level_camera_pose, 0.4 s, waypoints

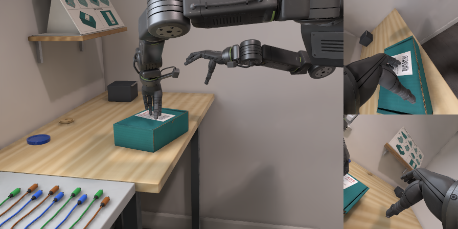R 80 244 1375, -57 77 30, -67 -64 38, 81, tips 13 -10 103, 18 88 105, 3 90 105, -10 90 102, -23 88 86. L -56 349 1218, 0 99 -17, -2 -17 -99, 81, tips 13 11 103, 18 -88 104, 3 -90 105, -11 -90 102, -24 -87 86. Base. Camera 1221, -1 28 96, 100 3 0
R520561594443577530433436538081t500500500i500500500m500500500r500500500l500500500 L486587555500599483498483401081t500500500i500500500m500500500r500500500l500500500 B500500500

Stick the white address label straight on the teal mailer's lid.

Ri500502500l500499501 L478573540499598483497483402081t500499500i500498500l500499499
